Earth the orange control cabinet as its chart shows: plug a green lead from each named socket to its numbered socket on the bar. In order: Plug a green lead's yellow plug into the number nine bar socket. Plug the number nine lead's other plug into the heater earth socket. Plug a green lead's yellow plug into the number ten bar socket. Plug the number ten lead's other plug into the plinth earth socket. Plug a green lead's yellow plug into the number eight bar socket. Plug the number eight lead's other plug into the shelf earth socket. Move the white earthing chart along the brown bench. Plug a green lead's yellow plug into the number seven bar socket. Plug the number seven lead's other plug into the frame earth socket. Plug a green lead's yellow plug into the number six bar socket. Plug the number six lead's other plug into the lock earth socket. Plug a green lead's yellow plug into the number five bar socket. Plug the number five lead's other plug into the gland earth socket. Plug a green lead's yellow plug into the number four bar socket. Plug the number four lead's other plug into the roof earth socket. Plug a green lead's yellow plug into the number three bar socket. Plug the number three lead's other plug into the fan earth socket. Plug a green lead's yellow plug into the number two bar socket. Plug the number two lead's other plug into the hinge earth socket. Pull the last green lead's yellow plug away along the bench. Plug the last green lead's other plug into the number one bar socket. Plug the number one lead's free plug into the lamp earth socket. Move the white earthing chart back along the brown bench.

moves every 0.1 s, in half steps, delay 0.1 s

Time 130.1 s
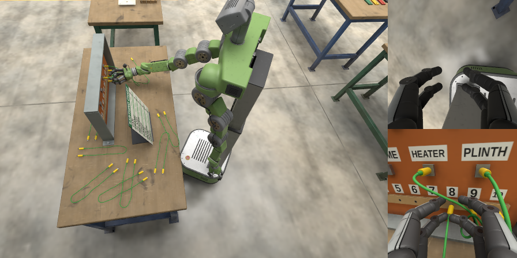C561 R375797515406516471470499595022t518481647i518519647m482500640r482484646e498746518 L574910371521596479411527536040t518528647i518472647m482472647r482528647e554773389

hold
hold
hold
hold
Rm500523508r500497501
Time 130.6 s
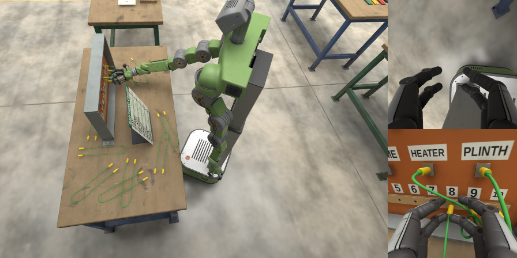C561 R375797515406516471470499595022t518481647i518519647m482500640r482484646e497746518 L574910371521596479411527536040t518528647i518472647m482472647r482528647e554773389

R497494497500502500500m500527508r500496501
R497494493500506496500m500530509e530542483
R501498491502514488500m500520504r500497501
R506498493504520483500m500513502r500499500
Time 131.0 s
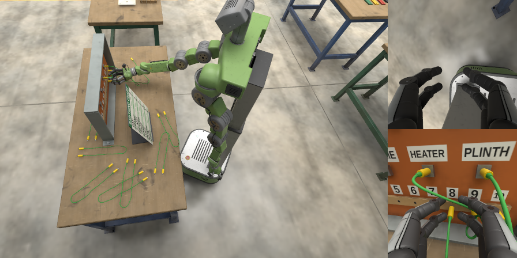C561 R374797514406519473473499596022t518481647i518519647m482523648r482480647e503754515 L574910371521596479411527536040t518528647i518472647m482472647r482528647e553773390

R506496493502524480500r500501500
R505492496501520487500m500504500
R504494498m500499500
Rt500500499m500496499
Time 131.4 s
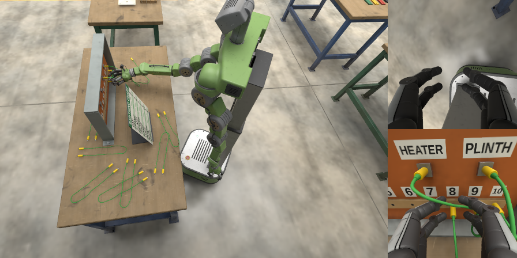C561 R374796513405530487486500599022t518481647i518519647m482531649r482481647e508758510 L573910371521596479411527536040t518528647i518472647m482472647r482528647e553773390

Rm500494499
Rm500494499
Rm500494499
Rm500495499
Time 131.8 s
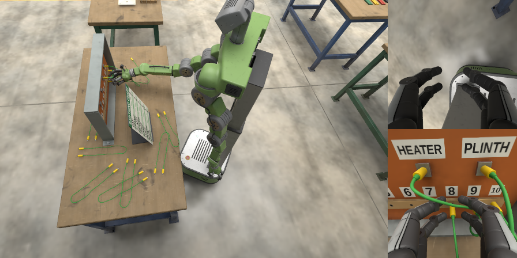C561 R374796513405530487487500599022t518481646i518519647m482524647r482481647e508758510 L573910371521596479411527536040t518528647i518472647m482472647r482528647e553773390

R504498498m500496499
Rm500497500
Rm500498500
Rm500499500
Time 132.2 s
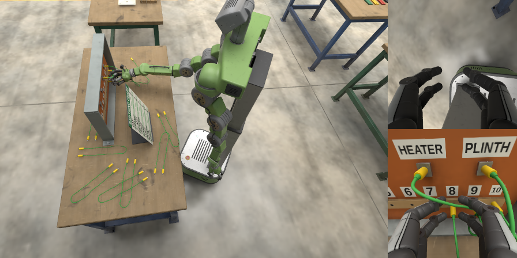C561 R375796513405530487487500599022t518481646i518519647m482518647r482481647e508758510 L573910371521596479411527536040t518528647i518472647m482472647r482528647e553773390

Rm500501500
R504498500m500501500
R506500504499500498500
R507500506
R507500506501500497500
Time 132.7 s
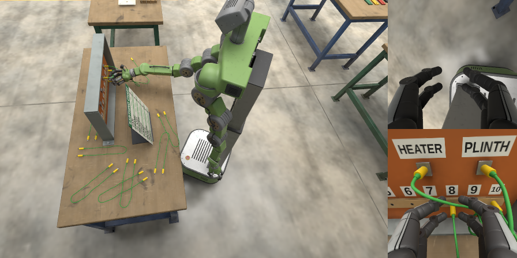C561 R375797513406531487486500599022t518481646i518519647m482519647r482481647e508758510 L573910371521596479411527536040t518528647i518472647m482472647r482528647e553773390

hold
R503498501500500500500
hold
hold
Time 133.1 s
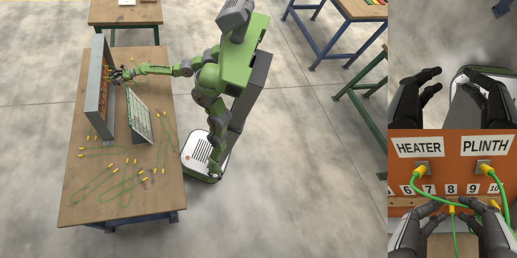C561 R375797513406531487487500599022t518481646i518519647m482519647r482481647e508758510 L573910371521596479411527536040t518528647i518472647m482472647r482528647e553773390

hold
Rm500495500r500504500
Rm500483493r500517493
Rm500483493
Rm500484492r500516492
Rm500485491r500515491
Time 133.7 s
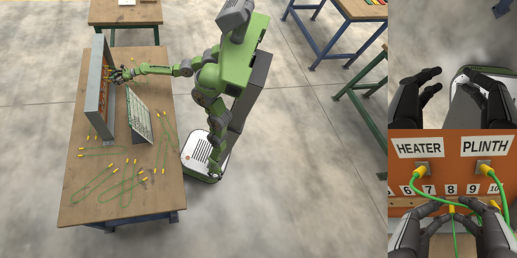C561 R375797513406531487487500599022t518481646i518519647m482506642r482493642e508758510 L573910371521596479411527536040t518528647i518472647m482472647r482528647e553773390

Rm500485491r500515491
hold
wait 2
R492498497
R482496494
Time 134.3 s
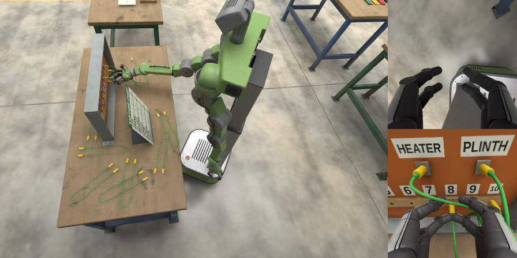C561 R375797513406532487487500599022t518481646i518519647m482506642r482493642e508758510 L573910371521596479411527536040t518528647i518472647m482472647r482528647e553773390

R478492494
R476490495
R472488494
R472488494
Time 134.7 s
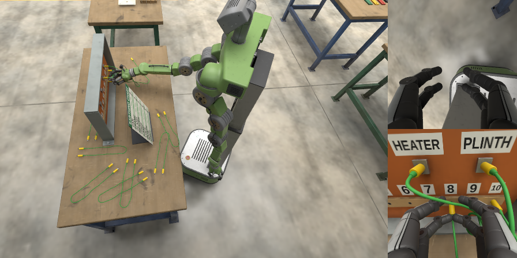C561 R374798513406533487487500599022t518481646i518519647m482507640r482492640e504755511 L574910371520596479411527536040t518528647i518472647m482472647r482528647e553773390

R481488495
R490486496
R496488495
R500488496
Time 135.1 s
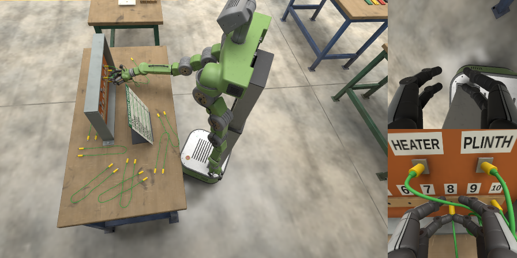C561 R374797513406533487487500599022t518481646i518519647m482507641r482493640e506756510 L574910371521596479411527536040t518528647i518472647m482472647r482528647e553773390

R500488496
hold
R497490497
hold
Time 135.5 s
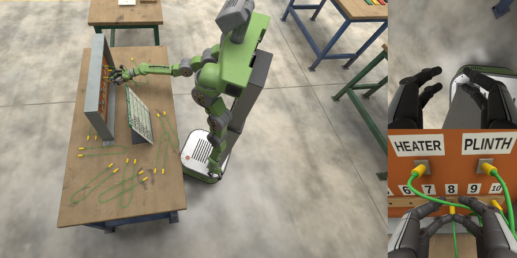C561 R375797513406532487486500599022t518481646i518519647m482507641r482493641e507757510 L573910371521596479411527536040t518528647i518472647m482472647r482528647e553773390

Rt500497500i500503500m500509504r500489505
R495492498t500494501i500506500m500524507r500477507
R495492498m500527507r500473507
R502496499t500497500r500485503
